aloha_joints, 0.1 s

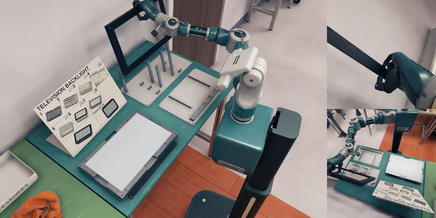R joints 96 72 -91 84 -19 -26 107, 724 -466 399, 90 -18 -40, 39 -8 92, 17, tips 17 25 106, 17 68 108, 6 45 63, -10 42 56, -22 41 51. Torso joints 695. Base. Camera 29 692 1205, 27 -59 -76, -91 -42 -1
[1.675, 1.249, -1.584, 1.471, -0.338, -0.446, 1.863, 0.18, 0.017, 0.025, 0.106, 0.017, 0.068, 0.108, 0.006, 0.045, 0.063, -0.010, 0.042, 0.056, -0.022, 0.041, 0.051, 0.695, 0.000, 0.000, 0.000]

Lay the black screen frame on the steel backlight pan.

[1.893, 1.305, -1.779, 1.697, 0.027, -0.592, 1.584, 0.01, 0.018, 0.035, 0.103, 0.019, 0.056, 0.103, 0.006, 0.045, 0.063, -0.010, 0.043, 0.056, -0.021, 0.041, 0.052, 0.694, 0.000, 0.000, 0.000]
